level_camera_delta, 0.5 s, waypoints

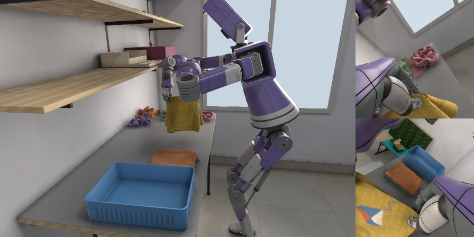R -58 319 1329, 0 100 1, -7 1 -100, 3, tips 16 41 122, 20 59 125, 4 59 124, -12 54 122. L 95 318 1318, 0 100 0, -7 0 -100, 2, tips 15 -41 123, 20 -59 125, 4 -58 125, -12 -54 122. Base. Camera 569, -1 32 95, 100 3 0

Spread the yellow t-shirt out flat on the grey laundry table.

R506466502501514500497t501514494i500489496m500495498r500501500 L503466484500515500498t502483493i499513495m500504498r500500499 B500500500
